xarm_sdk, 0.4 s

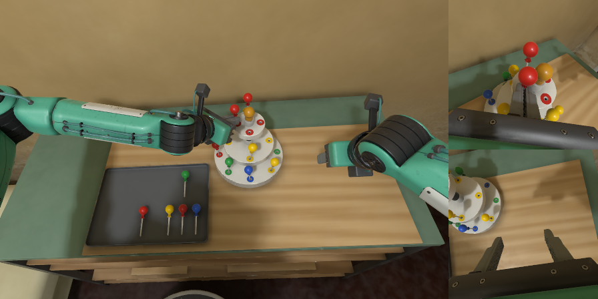R 612 -277 243, 41 15 -90, 33 -94 0, 70. L 675 -3 222, 76 -35 -54, -39 -92 6, 2. Base. Camera 246 -153 763, 51 22 -83, 31 -95 -7
right.set_servo_cartesian([611.6, -277.2, 242.5, 179.9, -26.0, 19.6])
right.set_gripper_position(543)
left.set_servo_cartesian([675.1, -3.3, 221.7, 174.0, -57.0, -17.9])
left.set_gripper_position(18)
base.move(0.0, 0.0, 0.0)

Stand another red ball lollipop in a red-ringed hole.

right.set_servo_cartesian([611.6, -277.1, 242.5, 179.9, -26.0, 19.6])
left.set_servo_cartesian([674.4, -3.3, 221.4, 174.0, -57.0, -17.9])
left.set_gripper_position(111)
base.move(-0.2, 0.0, 0.0)
